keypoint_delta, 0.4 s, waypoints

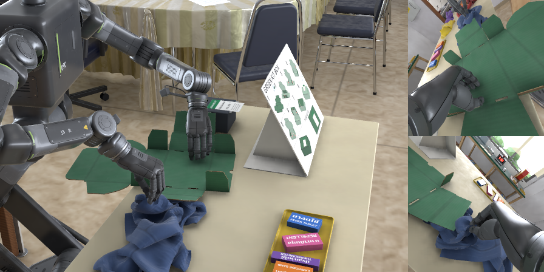R -132 776 1197, 7 100 -1, 100 -7 -5, 0, tips 18 40 125, 23 54 127, 3 48 125, -12 47 122, -28 49 109. L -34 851 1547, 0 100 0, -4 0 100, 28, tips 15 -25 125, 21 -67 126, 4 -68 125, -12 -68 122, -28 -69 110. Base. Camera 869, 0 46 89, 100 0 0

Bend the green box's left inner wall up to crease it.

R503454526498500500498500500t504542474i495471486m501489493r500501500 L497514501502500486501501518t498490498i500502500m500500500r500500500l500499500 B500500500
